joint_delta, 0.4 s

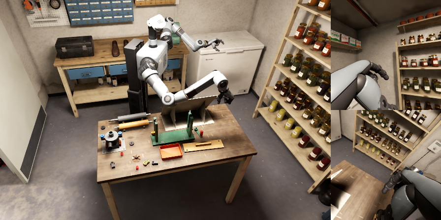R joints 51 42 -18 89 63 -96 7, 650 -228 330, -22 1 -98, 87 46 -19, 23, tips 16 19 123, 26 73 125, 6 44 75, -13 41 66. L joints 94 128 -128 127 -22 -54 160, 517 531 381, 80 18 -57, -25 -77 -58, 40, tips 17 -8 123, 27 -85 125, 6 -44 75, -13 -40 67. Torso joints 747. Base. Camera 636 -1461 1288, -23 71 -66, 95 32 1

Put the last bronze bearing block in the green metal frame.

R446596500507589425268500t500500500i500500500m500500500r500500499 L500501501501502500498501t500500500i500500500m500500500r500500499 B500500500
